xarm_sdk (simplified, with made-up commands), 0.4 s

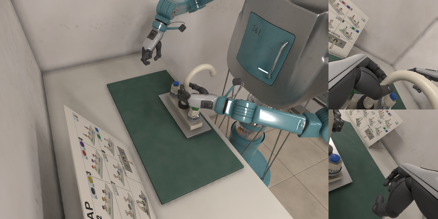R 428 -274 938, 0 0 -100, 92 39 0, 16, tips 17 25 106, 17 68 108, 7 43 74. L 381 -59 951, -2 -99 -13, -100 2 2, 15, tips 17 -30 124, 19 -60 126, 4 -60 124. Base. Camera 754 497 1480, -33 -64 -70, -90 43 3
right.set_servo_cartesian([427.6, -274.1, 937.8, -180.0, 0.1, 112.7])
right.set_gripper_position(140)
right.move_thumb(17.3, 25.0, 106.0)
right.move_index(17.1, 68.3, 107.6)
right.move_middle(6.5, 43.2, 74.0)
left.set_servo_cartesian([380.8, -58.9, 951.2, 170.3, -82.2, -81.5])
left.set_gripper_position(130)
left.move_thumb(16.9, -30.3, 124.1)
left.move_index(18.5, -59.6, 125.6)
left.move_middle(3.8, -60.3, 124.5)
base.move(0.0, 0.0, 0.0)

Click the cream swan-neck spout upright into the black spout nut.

right.set_servo_cartesian([427.8, -274.1, 937.7, -179.9, 0.1, 112.7])
right.set_gripper_position(139)
right.move_thumb(17.3, 25.1, 106.0)
right.move_index(16.9, 68.3, 107.5)
right.move_middle(6.5, 43.2, 74.1)
left.set_servo_cartesian([378.5, -58.2, 926.1, 166.1, -81.5, -77.5])
left.set_gripper_position(0)
left.move_thumb(20.5, -70.2, 104.1)
left.move_index(19.8, -36.4, 115.6)
left.move_middle(4.8, -41.8, 115.4)
base.move(0.1, -0.1, 0.0)
